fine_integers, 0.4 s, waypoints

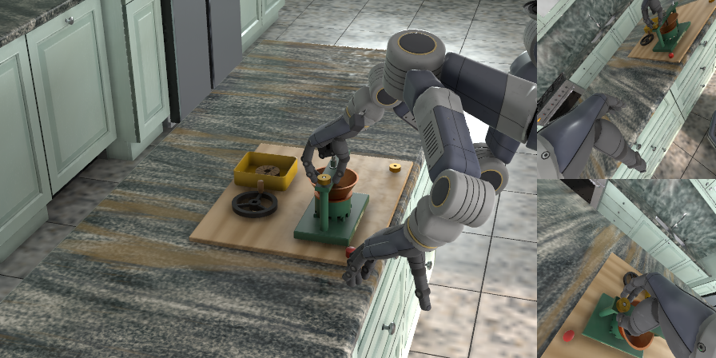R 505 -149 1041, -1 0 -100, 97 -23 -1, 27, tips 15 28 124, 25 71 125, 6 71 125, -9 41 57, -21 41 51. L 367 290 1085, 0 0 -100, -82 57 0, 96, tips 15 12 123, 21 -105 124, 4 -106 125, -13 -107 122, -28 -104 102. Base. Camera 384 1392 1865, 14 -87 -47, -99 -14 -3
50542,-14872,104132,-24640,-19445,80,2745,1504,2826,12366,2466,7052,12506,608,7091,12536,-906,4124,5681,-2127,4083,5129,36743,29000,108455,-14508,27854,63,9600,1506,1230,12298,2107,-10533,12430,396,-10636,12503,-1252,-10687,12155,-2813,-10439,10221,0,0,0

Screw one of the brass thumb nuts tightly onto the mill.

50684,-14998,104068,-14300,-27933,-16,2311,1502,3011,12468,2339,6687,12597,606,6623,12538,-1006,4024,6581,-2127,3883,5929,36879,29004,108403,-14378,27997,63,9600,1509,1205,12307,2108,-10567,12423,399,-10640,12499,-1252,-10687,12155,-2813,-10438,10221,-5,39,-2
